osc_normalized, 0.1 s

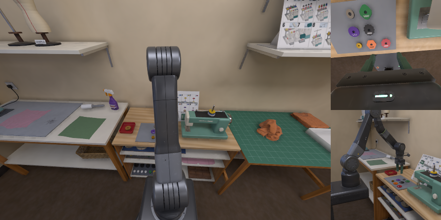R 504 9 165, 0 0 -100, 2 -100 0, 63. Base. Camera -82 6 776, 79 5 -61, 7 -100 0

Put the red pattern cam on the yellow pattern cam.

[-0.003, 0.001, -0.148, 0.000, 0.000, 0.000, -0.14, 0.000, 0.000, 0.000]
